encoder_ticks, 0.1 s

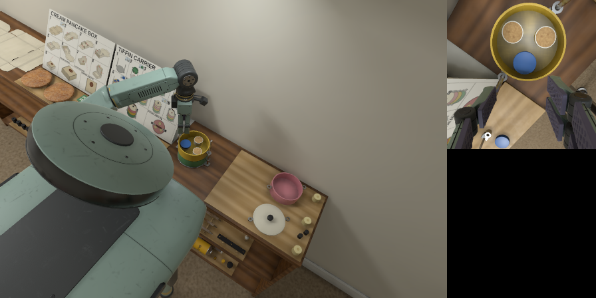R joints -87 111 63 115 59 103 15, 571 145 212, 1 0 -100, -79 -62 -1, 58. Torso joints 552. Base. Camera -34 -275 1037, 57 21 -79, 52 -84 15
1058,3315,2764,3353,2718,3224,2221,58,552,0,0,2048

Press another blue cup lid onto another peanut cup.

982,3298,2764,3347,2730,3236,2205,59,551,0,0,2048
